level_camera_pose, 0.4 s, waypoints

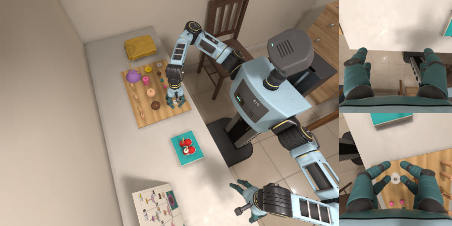R 20 804 474, 4 98 -20, -99 1 -16, 18, tips 19 -17 131, 19 17 131, -19 18 131, -19 -19 131. L 283 734 -8, 0 100 0, -39 0 92, 112, tips 19 66 131, 19 -66 131, -19 -66 131, -19 66 131. Base. Camera 945, -2 89 46, 100 2 0
R505701368504598480401501484018t500500500i500500500m500500500r500500500 L571684248500600500461500592112t500500500i500500500m500500500r500500500 B500500500

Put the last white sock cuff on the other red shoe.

R510693327507598480407500464019i500501500m500497499r500503500
